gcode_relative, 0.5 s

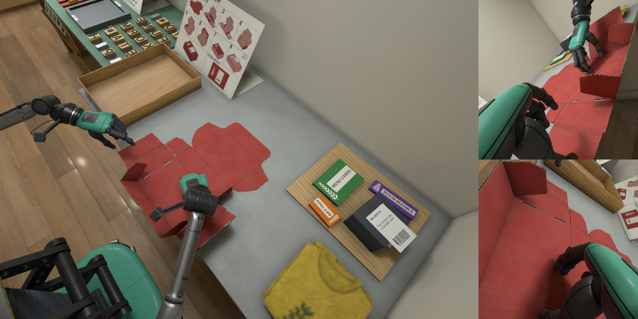R 526 -52 17, 0 1 -100, 32 95 1, 60, tips 15 8 124, 24 84 125, 6 84 125, -10 41 65, -21 39 59. L 450 223 67, 27 -33 -90, -61 67 -43, 48, tips 16 -4 123, 15 -90 124, 6 -44 74, -10 -40 66, -21 -39 60. Base. Camera 422 -355 734, 37 37 -85, 76 -65 4

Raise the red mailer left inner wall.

T1 G91 G1 X0.0 Y0.0 Z0.0 A0.0 B0.0 C0.0 S58.4
T2 G91 G1 X-0.7 Y9.1 Z-50.6 A-1.1 B-2.1 C-4.0 S48.3
